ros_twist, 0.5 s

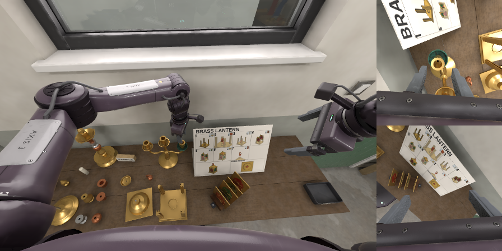R 371 -309 1292, 42 11 -90, 79 -53 30, 110. L 519 40 1060, 0 -3 -100, -96 27 -1, 46. Base. Camera 133 -1 1605, 64 2 -77, 2 -100 0

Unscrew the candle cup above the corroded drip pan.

right_twist: {linear: {x: 0.000, y: 0.001, z: 0.000}, angular: {x: 0.00, y: 0.00, z: 0.00}}
right_gripper: {position: 0.110}
left_twist: {linear: {x: 0.008, y: -0.005, z: -0.009}, angular: {x: 0.06, y: -0.01, z: -0.01}}
left_gripper: {position: 0.046}
cmd_vel: {linear: {x: 0.000, y: 0.000}, angular: {z: 0.000}}
